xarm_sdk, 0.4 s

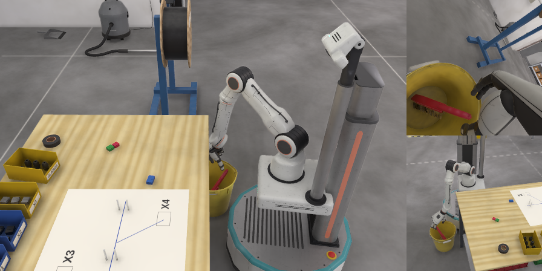R 416 -335 324, -32 -4 -95, 57 -81 -16, 79, tips 21 16 177, 33 116 178, 9 117 178, -14 57 93, -31 56 84. Camera 254 1300 1774, 12 -79 -60, -99 -15 0
arm.set_servo_cartesian([416.4, -335.0, 323.7, -170.6, 16.4, 38.0])
arm.set_gripper_position(494)
arm.move_thumb(21.1, 16.1, 176.7)
arm.move_index(33.4, 116.3, 178.0)
arm.move_middle(9.2, 116.8, 178.1)
arm.move_ring(-13.7, 57.3, 93.3)
arm.move_little(-30.8, 55.9, 84.1)

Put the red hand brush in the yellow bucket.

arm.set_servo_cartesian([417.8, -334.8, 372.3, -170.0, 16.5, 38.1])
arm.set_gripper_position(495)
arm.move_thumb(21.2, 16.1, 176.9)
arm.move_index(33.4, 116.5, 178.0)
arm.move_middle(9.1, 116.6, 177.5)
arm.move_ring(-13.7, 56.8, 93.7)
arm.move_little(-30.5, 55.9, 84.2)
